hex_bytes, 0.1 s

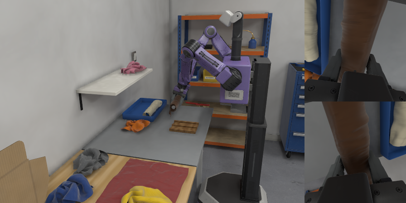R 196 634 1957, -30 95 9, -91 -31 27, 51. L 158 632 1824, -30 95 9, 91 31 -28, 52. Base. Camera 732, -1 32 95, 100 3 0

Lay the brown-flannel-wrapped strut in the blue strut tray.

80B8A67F37B58047F68687F575B7F98497FB7F784E800800800
